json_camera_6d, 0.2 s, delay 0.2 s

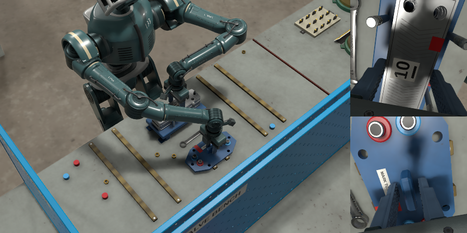R 153 133 1792, 1 61 79, 64 60 -47, 28. L 5 -52 1842, 0 61 80, -64 -61 47, 63. Base. Camera 2364, 0 -61 -80
{"right": {"position": [0.153, 0.133, 1.792], "rotation": [0.766, -0.512, 0.389, 0.643, 0.605, -0.470], "gripper": 0.028}, "left": {"position": [0.005, -0.052, 1.842], "rotation": [-0.766, 0.512, -0.388, -0.642, -0.608, 0.466], "gripper": 0.063}, "base": [0.000, 0.000, 0.000]}

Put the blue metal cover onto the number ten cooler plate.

{"right": {"position": [0.153, 0.132, 1.792], "rotation": [0.766, -0.512, 0.389, 0.643, 0.605, -0.470], "gripper": 0.000}, "left": {"position": [0.005, -0.052, 1.843], "rotation": [-0.766, 0.512, -0.388, -0.643, -0.608, 0.466], "gripper": 0.053}, "base": [0.000, 0.000, 0.000]}
